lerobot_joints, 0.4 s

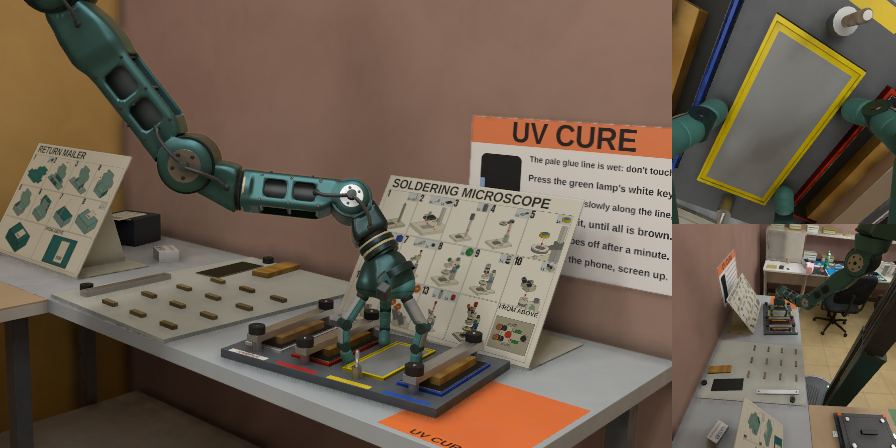R joints 28 30 55 -26 -54 -137, 522 -277 32, 0 0 -100, -49 87 0, 103, tips 0 -59 153, 52 30 153, -52 30 152. Torso joints 762. Base. Camera -106 -1392 467, 43 89 -18, 90 -43 2
{"j1.pos": 27.7, "j2.pos": 30.2, "j3.pos": 55.4, "j4.pos": -26.1, "j5.pos": -53.6, "j6.pos": -137.3, "grip.pos": 70, "thumb_x.pos": 0.0, "thumb_y.pos": -59.4, "thumb_z.pos": 152.6, "index_x.pos": 52.2, "index_y.pos": 30.1, "index_z.pos": 152.5, "middle_x.pos": -51.8, "middle_y.pos": 29.9, "middle_z.pos": 152.4, "t1.pos": 761.8, "forward.pos": 0.0, "left.pos": 0.0, "turn_left.pos": 0.0}

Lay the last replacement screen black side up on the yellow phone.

{"j1.pos": 27.7, "j2.pos": 30.3, "j3.pos": 55.1, "j4.pos": -26.0, "j5.pos": -53.5, "j6.pos": -137.3, "grip.pos": 74, "thumb_x.pos": 0.0, "thumb_y.pos": -62.8, "thumb_z.pos": 152.6, "index_x.pos": 54.1, "index_y.pos": 31.3, "index_z.pos": 152.5, "middle_x.pos": -54.3, "middle_y.pos": 31.6, "middle_z.pos": 152.3, "t1.pos": 761.9, "forward.pos": 0.0, "left.pos": 0.0, "turn_left.pos": 0.0}
